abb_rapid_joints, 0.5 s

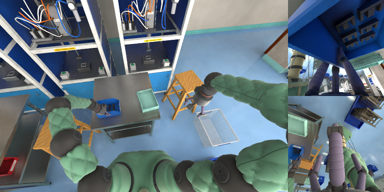R joints 13 0 1 124 -24 53 26, 371 -327 421, 0 0 -100, -42 -91 0, 102. L joints 29 55 16 76 6 31 -116, 540 299 48, 5 -37 -93, 99 15 0, 9. Torso joints 348. Camera 47 -3 1048, 56 -3 -83, -5 -100 0
T_ROB_R: MoveAbsJ [13.4,-0.2,1.3,123.6,-24.5,53.0,26.1], vmax, fine, tool0;
T_ROB_R: g_MoveTo 101.9;
T_ROB_L: MoveAbsJ [28.8,55.3,15.7,76.0,6.2,31.2,-116.0], vmax, fine, tool0;
T_ROB_L: g_MoveTo 8.8;
Set_torso [348.4];

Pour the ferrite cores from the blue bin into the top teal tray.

T_ROB_R: MoveAbsJ [13.5,-0.2,1.3,123.6,-24.4,53.0,26.0], vmax, fine, tool0;
T_ROB_L: MoveAbsJ [21.5,46.6,16.2,82.5,-6.3,31.4,-102.3], vmax, fine, tool0;
T_ROB_L: g_MoveTo 0.0;
